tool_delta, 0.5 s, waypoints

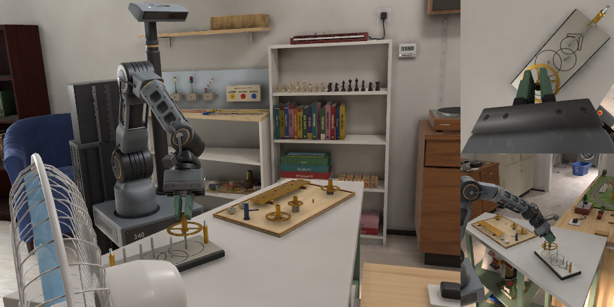R -134 395 1030, -6 78 -63, -100 0 9, 13. Base. Camera 512, -1 24 97, 100 5 0

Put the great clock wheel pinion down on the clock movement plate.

R474500531500500500487 B500500500
